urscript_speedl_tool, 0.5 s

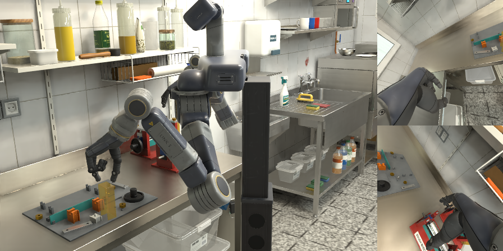R -76 407 1910, 1 100 0, -98 0 17, 96, tips 15 -12 123, 24 106 124, 6 106 125, -10 40 66, -21 39 60. L -237 408 1007, 0 100 0, 98 0 -18, 15, tips 15 -26 124, 15 -68 125, 6 -43 74, -10 -40 66, -22 -39 60. Base. Camera 768, -1 26 97, 100 3 0

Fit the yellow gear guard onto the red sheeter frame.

speedl(in_tool([-0.006, 0.000, 0.002, 0.00, 0.00, 0.00]), a=5) # right
rq_move(0) # right
set_thumb([0.000, 0.000, 0.000]) # right
set_index([0.000, 0.000, 0.000]) # right
set_middle([0.000, 0.000, 0.000]) # right
set_ring([0.000, 0.000, 0.000]) # right
set_little([0.000, 0.000, 0.000]) # right
speedl(in_tool([0.005, 0.001, -0.002, 0.00, 0.00, 0.00]), a=5) # left
rq_move(216) # left
set_thumb([0.000, 0.000, 0.000]) # left
set_index([0.000, 0.000, 0.000]) # left
set_middle([0.000, 0.000, 0.000]) # left
set_ring([0.000, 0.000, 0.000]) # left
set_little([0.000, 0.000, 0.000]) # left
set_base([-0.001, -0.002, -0.005])
